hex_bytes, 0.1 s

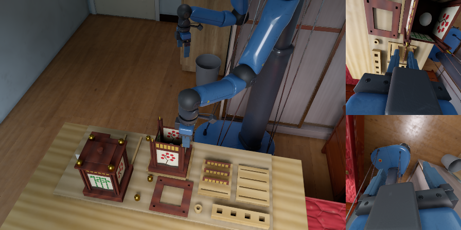R 55 957 1409, 0 100 0, -32 0 95, 94. L 52 918 735, 0 100 0, 21 0 98, 22. Base. Camera 1940, 0 72 69, 100 0 0

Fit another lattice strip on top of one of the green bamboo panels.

80080080080080080000070A7DF889800800800C49800800800
